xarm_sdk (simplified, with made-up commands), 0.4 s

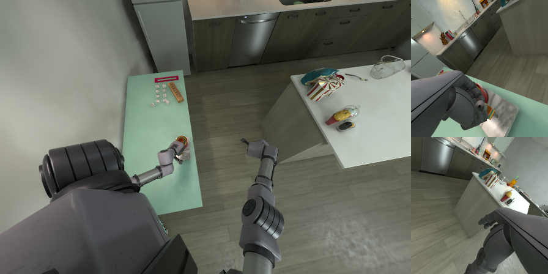R 616 89 207, 0 0 -100, 100 0 0, 96, tips 15 -12 123, 26 105 124, 5 106 125, -16 106 122, -40 102 103. L 231 386 110, -1 0 -100, -83 -56 1, 17, tips 15 -30 124, 22 -62 125, 5 -63 125, -12 -42 56, -28 -39 52. Base. Camera 195 48 1030, 24 33 -92, 81 -59 0
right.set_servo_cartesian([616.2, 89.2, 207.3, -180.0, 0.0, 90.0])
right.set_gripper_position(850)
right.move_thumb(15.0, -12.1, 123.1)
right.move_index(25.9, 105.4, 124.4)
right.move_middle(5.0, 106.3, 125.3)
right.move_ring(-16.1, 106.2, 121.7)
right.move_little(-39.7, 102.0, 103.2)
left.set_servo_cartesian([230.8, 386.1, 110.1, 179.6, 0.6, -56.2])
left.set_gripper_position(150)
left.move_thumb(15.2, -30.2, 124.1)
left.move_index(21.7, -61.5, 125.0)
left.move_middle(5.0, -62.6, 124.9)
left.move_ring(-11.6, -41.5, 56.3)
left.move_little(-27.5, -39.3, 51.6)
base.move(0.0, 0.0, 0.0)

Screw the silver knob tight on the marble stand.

right.set_servo_cartesian([616.6, 89.0, 207.5, -180.0, 0.0, 90.0])
right.move_thumb(15.0, -12.0, 123.1)
left.set_servo_cartesian([230.6, 387.0, 109.1, 180.1, 0.1, -90.6])
left.set_gripper_position(21)
left.move_thumb(16.4, -47.6, 118.0)
left.move_index(20.8, -52.6, 122.1)
left.move_middle(5.0, -54.5, 121.9)
left.move_ring(-11.6, -43.5, 55.3)
left.move_little(-27.3, -39.4, 51.2)
base.move(0.1, 0.0, 0.0)
